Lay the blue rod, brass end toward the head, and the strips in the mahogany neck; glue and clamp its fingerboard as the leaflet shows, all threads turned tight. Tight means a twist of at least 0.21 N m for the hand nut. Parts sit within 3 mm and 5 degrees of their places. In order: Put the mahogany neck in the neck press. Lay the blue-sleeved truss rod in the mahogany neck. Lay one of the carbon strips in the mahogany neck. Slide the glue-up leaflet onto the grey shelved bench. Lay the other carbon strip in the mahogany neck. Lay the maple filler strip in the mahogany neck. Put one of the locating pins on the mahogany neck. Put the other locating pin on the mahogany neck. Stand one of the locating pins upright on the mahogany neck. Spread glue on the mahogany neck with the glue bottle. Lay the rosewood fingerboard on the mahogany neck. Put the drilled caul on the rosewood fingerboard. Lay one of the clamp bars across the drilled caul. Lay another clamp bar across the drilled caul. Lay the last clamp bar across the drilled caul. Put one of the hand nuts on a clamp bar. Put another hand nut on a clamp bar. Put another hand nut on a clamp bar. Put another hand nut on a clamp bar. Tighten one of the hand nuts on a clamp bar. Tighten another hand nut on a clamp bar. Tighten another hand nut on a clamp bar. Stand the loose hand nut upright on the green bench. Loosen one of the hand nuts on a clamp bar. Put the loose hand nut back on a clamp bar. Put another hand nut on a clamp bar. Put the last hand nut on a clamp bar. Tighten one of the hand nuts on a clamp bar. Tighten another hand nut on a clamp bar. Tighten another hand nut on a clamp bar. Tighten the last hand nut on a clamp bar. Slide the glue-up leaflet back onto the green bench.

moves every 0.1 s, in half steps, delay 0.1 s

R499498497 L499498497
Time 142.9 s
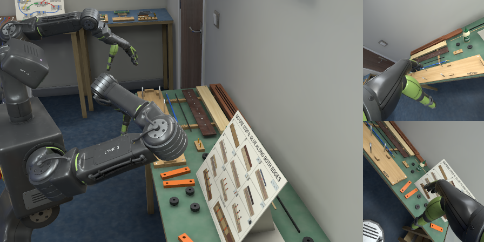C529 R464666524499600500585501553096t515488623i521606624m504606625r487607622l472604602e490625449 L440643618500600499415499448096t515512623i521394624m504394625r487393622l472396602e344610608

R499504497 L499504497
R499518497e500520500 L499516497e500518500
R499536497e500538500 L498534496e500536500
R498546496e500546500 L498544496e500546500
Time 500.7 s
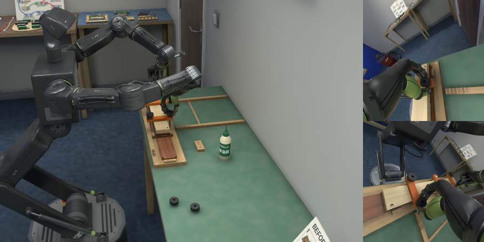C529 R486704635499600500419499559025t515528624i524568625m506567625r490543556l478542551e453658574 L470704712499600500555501416028t515476624i524433626m506433625r490460566l478461560e423635728

R494500498499542497500e483490459 L497498501498548499500r500500497l501499497
R492500497501580498500 L496498502500592500500t501489498i500506499m500504499r500500497l501500497
R492500497501600498500e457490411 L497496501500614500500r500500497l501500498e460468545
R493500500500604500500e453480421 L497498501500618500500t500487497m500504499r500500497l500500498
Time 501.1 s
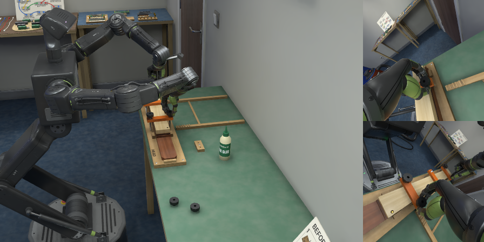C529 R486704634500600500441500580025t515527624i523568625m506567625r490543556l478542551e450656565 L470705712499600499522500403025t516474624i523434625m506435624r490460562l479460556e420632732

R494500501500600500500 L497498501501614498500i499507498m500505498r500500497l500500498
R496500502502596501500e457468452 L497498501500608500500t499487497i499508498m500506498l500500498
R496500502503588499500 L497498501500598500500r500499498l500499498
R496500502501578498500e470446488 L497498501498588499500e449516570
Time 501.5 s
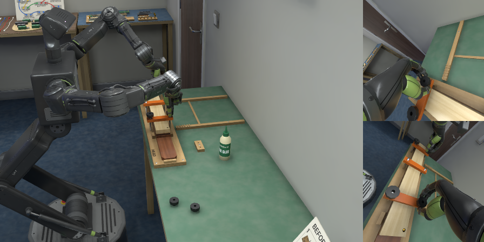C529 R486704634500600499511501599025t514528624i523567625m506567625r490543556l478542551e440651551 L470705712499600500442500419024t516473624i524434625m506434625r490460559l479460553e409628746

R496500502500574500500 L497498501498582499500
R496500502500572500500 L497498501500580500500m500507498r500499499l500499499
R496500502500568500500e493458519 L497498501499576502500
R497500501500566500500e504484517 L497498501497576501500
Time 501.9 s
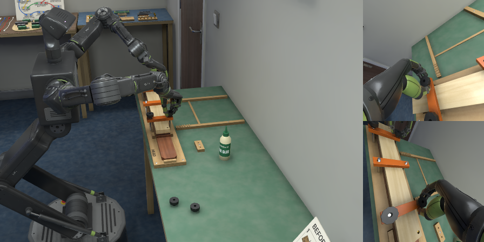C529 R486704634500600499562501578025t514528624i523567625m506567625r490543556l478542551e435639550 L470705712500600501405500470024t515473624i524434625m506434625r490459558l478459552e398633760

R497500501500568500500e516508515 L497498501497574501500r499499499
R497500501500568500500e524514522 L497498501498574499500
R498500499500566500500 L497498501500574500500e486546529
R498500499498566499500 L497498501499572502500i498508498r500498499e498570529
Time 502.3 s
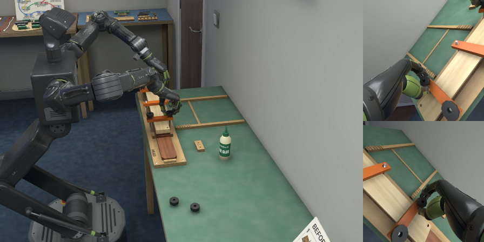C529 R486704634500600500592501539025t515528624i523567625m506567625r490543556l478542551e437638553 L470705712500600500403500525024t515473624i524434625m506434625r490458556l478459551e391639769

R500500500498568499500 L497500501499574502500e511578521
R500498500498568499500 L496500502499576502500
R498498499500570500500 L496500502499580502500
R498500499500576500500t501514497i499493499 L497500501499588502500
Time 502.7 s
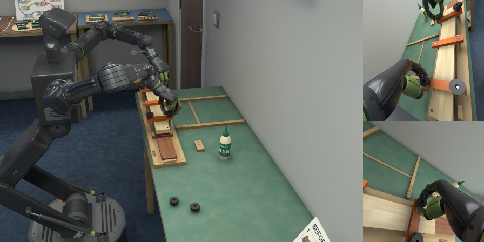C529 R486704634500600499600500491025t516527624i523567625m506567625r490543556l478542551e441634564 L470704712500600500431500573024t515472624i524433625m506433625r490457556l478459551e392653773

R499500497499584502500e524486582 L497500501501594503500
R499500497499592502500 L497500501501604503500
R499500497500600500500 L496500500501614503500e585512433
R499500497500602500500e516504583 L496500500501618503500
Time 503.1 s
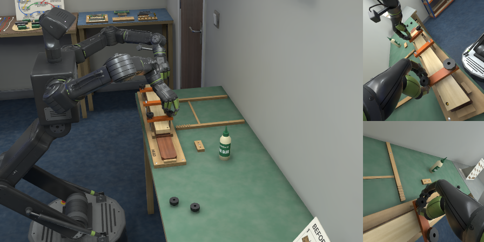C529 R486704634500600500576500435025t515527624i523567625m506566625r490543556l478542551e446631580 L470704712501600500494500600024t515472624i524433625m506433625r490457556l478459551e404660767

R498500496499600502500t502511497i500496498m500498499 L496498500501616503500t501492498i499507499m500507498
R498500496499588502500t501504499i500499500m500499500 L496498500501600503500t501497499i500502499m500502499
R498500496500574500500t501499500i500501500m500501500e512520541 L496500500502584501500t501500500i500498500m500499500
R497498498500566500500t501497500i499504500m500503500 L496500500503574499500t501502500i500496500m500496500e536478440
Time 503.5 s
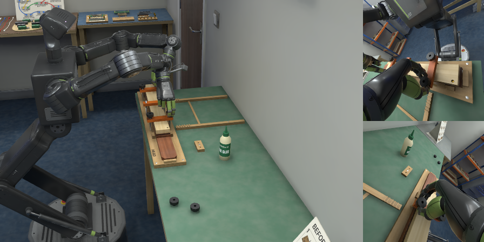C529 R486704634500600500514500401026t514526624i523567625m506567625r490543556l478542551e449634595 L470704712500600498570501572025t514474624i524434625m506433625r490457556l478459551e420661750

R497498498500544500500t501496500i499506500m500506500 L497498498502548501500t500504500i500494500m500495500
Rt501495500i500505500r500498504l500498504 L499496497502520501500t500504500m500495500r500502503l500501502e509482475
Rt501497500r500499503l500499503 Lt500504500r500504505l501502505
Rr500498506l501498506 Lt500502500m500499500r500501505l500501504
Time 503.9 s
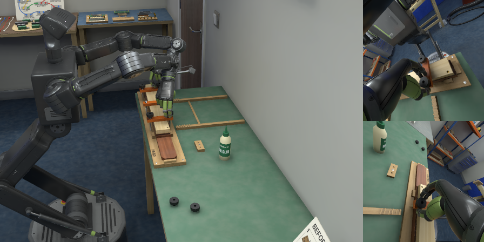C529 R486704634500600500482500402036t515521624i523572625m506572625r490542556l478541552e450636599 L470705712499600499591501542035t515478624i524428625m506428625r490457556l478459552e425657742

Ri501500500l501500503 Lr500501503
Rt500501500l500500503 Lr500500502l500500502
Rr500500502l500500502 Lr500500502
R499500497r500500502 L498498496r500500502
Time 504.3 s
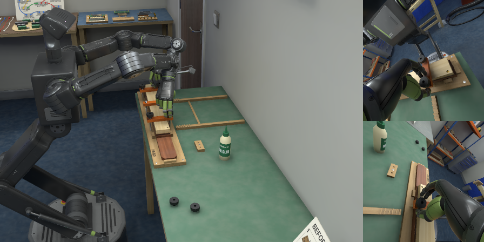C529 R486704634500600500482500402037t515520624i524573625m506573625r490540562l478540557e450636599 L470704712499600500591501542038t515479624i524427625m506427625r490460562l478460556e425657742

Rr500500502 Lr500500502l500500502
Rr500500502l500500501 Lr500500502
Rr500500502 Lr500500502
Lr500500502l501500501
R498498499500482500500l501499501 L498498499500482500500
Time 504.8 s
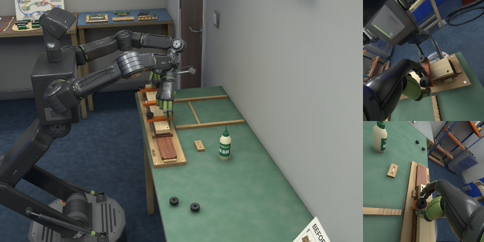C529 R486704634500600500482500402037t515521624i524573625m506573625r490540565l478540559e450636599 L470704712499600500591501542038t515479624i524427625m506427625r490459565l478460559e425657741

R498498499500438500500 L498498499501436498500
R498498499500400500500 L496498500499398497500e450504579
R497496501500384500500 L494496501498384499500
R497496501500382500500e479478425 L494496501498382499500e422490586
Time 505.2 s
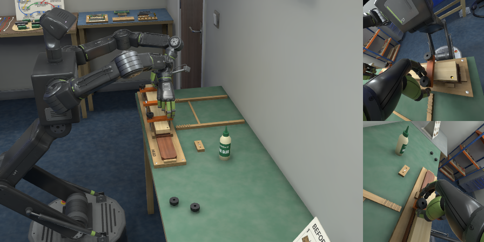C529 R486705634500600500523500403037t515521624i524573625m506573625r490540566l479539560e449633593 L470705712500600500566500575038t515480624i524427625m506427625r490460566l479460559e419657750

R498498499500382500500 L498496499498380499500
R499498497500386500500e475502404 L499496497498384499500e416478565
R499498497501396498500 L499498497498394499500
R499498497503404499500e472522409 L498496496499402497500
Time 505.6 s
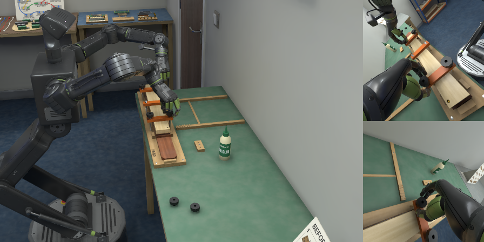C529 R486704634500600498590500456037t515521624i524573625m506573625r490540566l479539560e444631575 L470705712499600500485500599038t515480624i524427625m506427625r490460566l479460559e402654767

R498500499502414501500 L498496496499412497500
R499500497500424500500 L499496497498424499500e467444500
R499498497500430500500 L498498499498430499500
R499500497502434501500 L498498499500432500500
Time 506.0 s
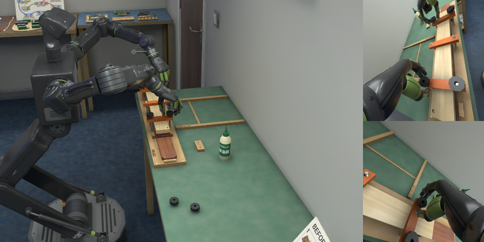C529 R486704634500600498598500520037t515521624i524573625m506573625r490540566l479539560e439636558 L470705712499600500428500569038t515480624i524427625m506427625r490460566l479460559e392645771

R498500499503434499500 L497498498500432500500e497454479
R500498500503434499500 L498496499500434500500e509482486
R500498500500434500500 L498498499500434500500e518508495
R500496500500432500500e509556482 L500498500501430498500e530520493
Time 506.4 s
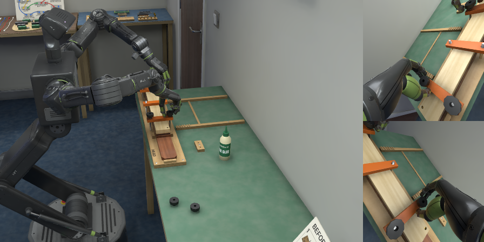C529 R486705634500600499576501565037t515521624i524573625m506573625r490540566l479539560e436642550 L469705712499600500403499526038t515480624i524427625m506427625r490460566l479460559e391636767

R498498499500428500500e517578487 L500498500501424498500
R499500497500424500500 L501498498498422499500
R498500496500418500500 L499498497500418500500
R497498501501410498500 L497498501500410500500
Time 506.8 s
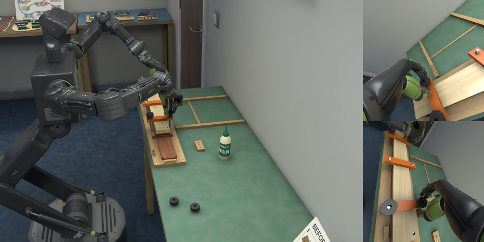C529 R486705634499600499533501594037t515521624i524573625m506573625r490540566l479539560e439654548 L470705712500600499404500472038t515480624i524427625m506427625r490460566l479460559e398637763

R497498501501402498500 L497498501500404500500e561476425
R497498501498392499500 L499498502500394500500
R499498502498384499500 L499498502499384502500e563494412
R498500503500382500500 L497500501499382502500
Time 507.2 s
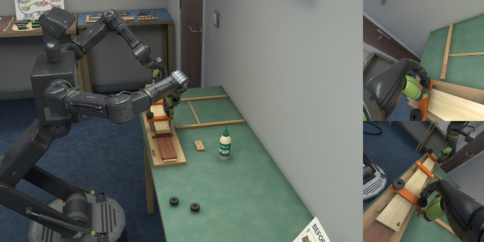C529 R486704634500600500462500592037t515521624i524573625m506573625r490540566l479539560e447660558 L470705712501600499446500416038t515480624i524427625m506427625r490460566l479460559e411633748

R496498502500388500500t500505500i500495500m500496500e540498608 L496498500502388501500t500495500i500504500m501505500
R494496501498404499500 L496498500501404503500
R497494501497418498500t500505500i500495500m500496500 L497498501499418502500i500504500m500505500
R497498501497430498500t500504500i500495500m500496500e509478567 L497498501498430499500t500496500i500504500m500505500
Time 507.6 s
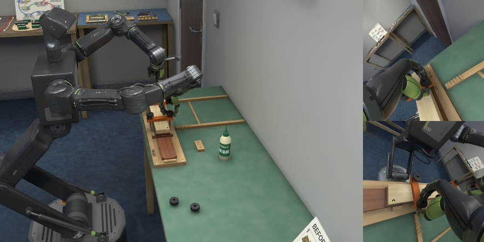C529 R486704634499600502407499537030t515524624i524569625m506570625r490540566l479539560e455661579 L470705712500600500524500403031t515476624i524430625m507430625r490460566l479460559e421636734

R497498501497456498500t499499500i500496500m500496500 L497498501500458500500t501501500i500504500m500504500
R498496499497492498500t499503499i500499500m501500500 L496498500500494500500t501500500i500499500m500501499
R498498499497546498500t500509498i499498499m500498499r500500499l500500499e496496469 L497500498500548500500t501494499i500501500m500503499r500500499e487482509
R498500499498594499500t501512497i499496498m500497498r500500497l500500497 L498500499500592500500t501487497i499503499m499505498r500500497l500500497
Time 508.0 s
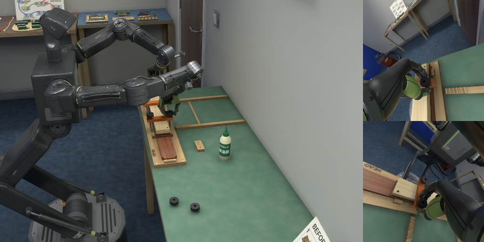C529 R486704634500600501400499506027t515524625i524566626m506567625r490540566l479539560e456659587 L470705712499600500553500415028t515476624i524433625m507433626r490460566l479460559e424639732

R498498496500616500500l501500497e472498397 L498496499500614500500t501485496i499506498m499506497
R497498498500620500500t502512497i499494498m500495498r500500497 L497496501500618500500t500487497m500506498r500500497
R498496499498620499500t503512497i499493498r500500497l501501497e453488395 L497496501500618500500t499487497i499508498m500507498r500500497l501499498e447486573
R498496499501618498500t504513497m500493498 L497496501500616500500l501499498
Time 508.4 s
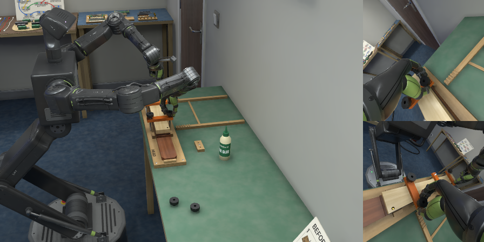C529 R486705634500600499432500573025t514527624i524567625m506568625r490540563l479539557e451658568 L470705712499600500478500402025t516473624i524433625m506434625r490460563l479460557e416633741

R498496499501610498500r500500497l500500498e448476422 L497496501498608499500r500500497l501499498e438510579
R499496497501600498500t503512497r500500497l500500498 L498496499498600499500l500500498
R498496499501590498500l500500498e460458463 L497496501500590500500r500499497l500500498
R498496499501582498500e468450480 L497496501500578500500
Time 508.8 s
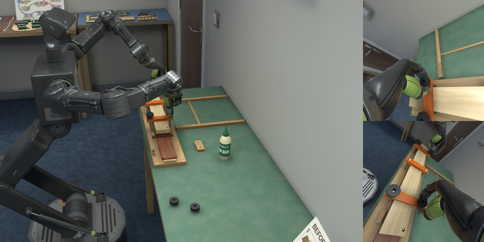C529 R486705634499600498507502600025t516528624i524567625m506567625r491540560l479540554e441653551 L470705712499600500414499449025t515473624i524433625m506434625r490460560l479459554e403635758

R498496499501576498500i498492498r499501498l500501498e476444497 L498496499498572499500t499487497r500499498l500499498
R498496499501572498500 L498498499498572499500
R498498499501570498500e493464512 L497498501497572501500r499499498
R498498499500572500500r500502499l500501499e507494511 L496496500499570502500
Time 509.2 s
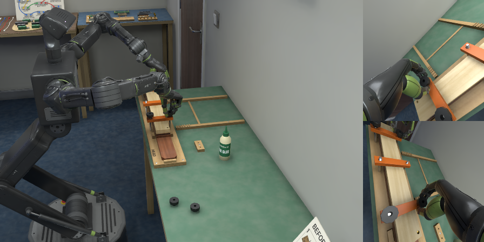C529 R486705634500600499560501580025t517527624i524567625m507567625r490541557l479541552e435642549 L470705712500600500400500504025t515473624i524433625m506434626r490459557l478459552e394641768

R499496497500574500500t500510498i499493499m499496499e519516515 L498496499500570500500
R499496497501574498500t500511497m499495498e529526521 L498498499500572500500e499552516
R499496497499576497500t500512497i499492498r500501499e532516535 L497498498500576500500
R499498497500578500500 L497498501499578502500
